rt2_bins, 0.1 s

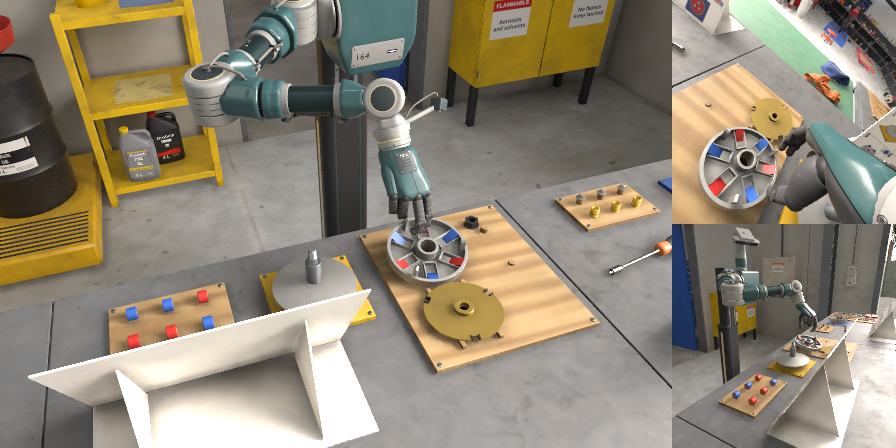R 557 -117 1001, -13 3 -99, 99 1 -13, 52, tips 15 14 125, 24 81 126, 6 81 126, -10 40 66, -21 39 59. Base. Camera 1333 -544 1670, -74 27 -62, 36 93 -3

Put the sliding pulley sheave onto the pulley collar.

0 130 135 121 129 133 128 105 128 128 128 128 128 128 128 128 128 128 128 128 128 128 128 128 128 128
